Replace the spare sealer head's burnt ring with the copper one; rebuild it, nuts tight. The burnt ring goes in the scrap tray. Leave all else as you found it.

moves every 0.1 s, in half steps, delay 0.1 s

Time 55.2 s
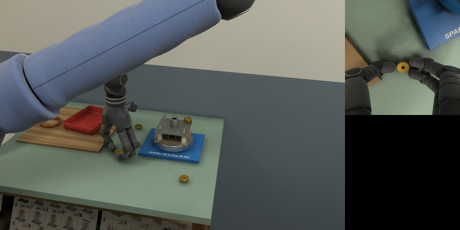C525 R462650495501600498572498431028t500474658i515524660m485524660e526513428

R500426498t500487509i500519514m500519514
R513414504t500481517i500515515m500515515
R528412509t500486515m500508511
R554412518i500506506m500506506
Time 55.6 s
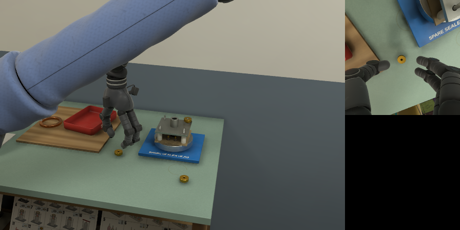C525 R464634496501600499572498431065t500456672i515543674m485543674e523504419

R578416525500498500500
R596434532e480468453
R607456536500498500500e486478472
R611476537500496500500e494490489
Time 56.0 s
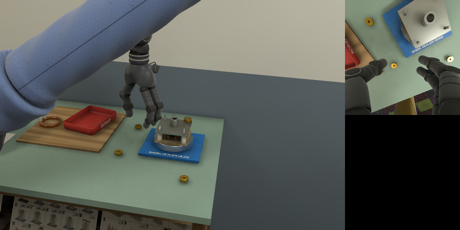C525 R482618502500600499573499432074t500451677i515548678m485548678e519496406

R609492537
R607500536502498498500
R605502534502498498500
R594502530502498498500
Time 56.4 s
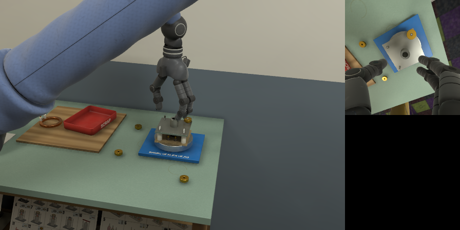C525 R506615510499600499575500434074t500451677i515548678m485548678e518495406

R576506526502498498500
R553512518
R533518510
R515514505
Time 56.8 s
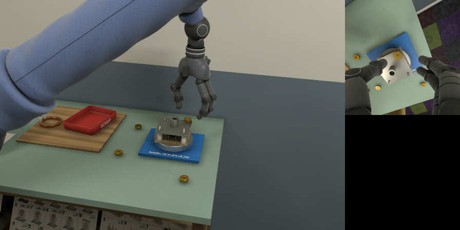C525 R521617515499600500576501434074t500451677i515548678m485548678e519496410

hold
R498500498
hold
R498502498
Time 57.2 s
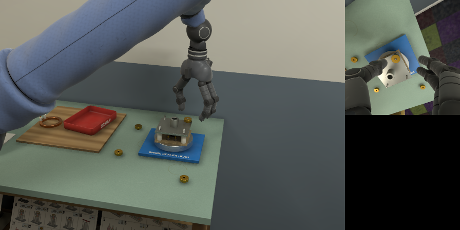C525 R522618516500600500576500434074t500451677i515548678m485548678e519497411

R500508498
R500516498
R500526498
R498532498
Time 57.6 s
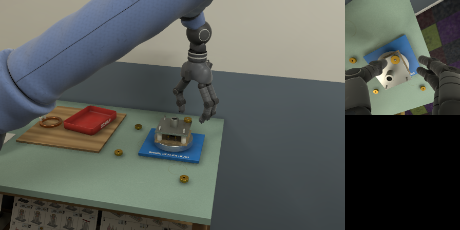C525 R523621516500600500576500434074t500451677i515548678m485548678e520498411

R498526498
R499516496
R501508473
R505502444
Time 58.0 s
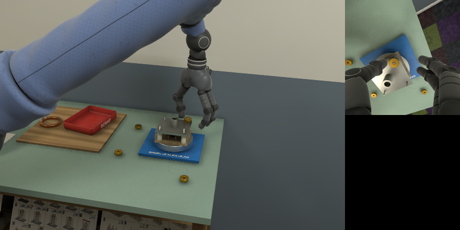C525 R523626515500600500576500435074t500451677i515548678m485548678e521500412

R515498442
R526500456
R536502487t500505500
R542500514t500505499
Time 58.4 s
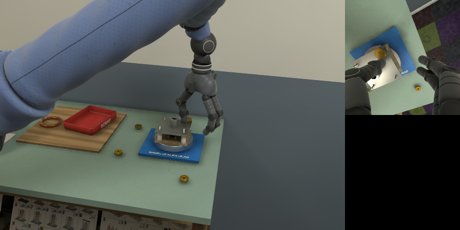C525 R526626505499600500576501435077t500448677i515548678m485548678e521499403

R534500540t500504499
R520502557t500499500
R494502550t500496501
R473502538t500492501
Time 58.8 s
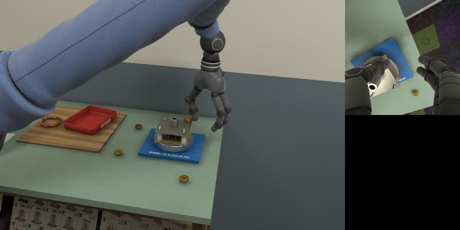C525 R532625513499600500576501435066t500459675i515548678m485548678e521500409

R462502512502500498500t500491501
R456502484t500491501
R463500458t500494501
R479502443t500499501
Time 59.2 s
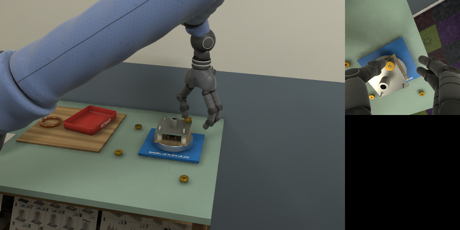C525 R525626514500600501576500434078t500447677i515548678m485548678e522500411

R504502448t500503501
R523502461t500506500
R536500489t500507500
R540500515t500507500
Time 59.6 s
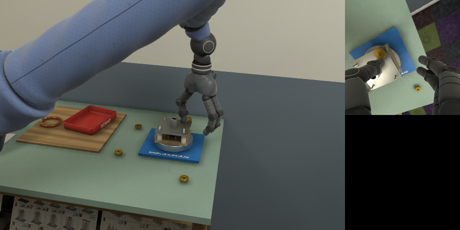C525 R526626505500600501576501435079t500446677i515548678m485548678e521499402

R535500542t500506500
R525502562t500501500
R494502554t500496500
R472500536t500493500
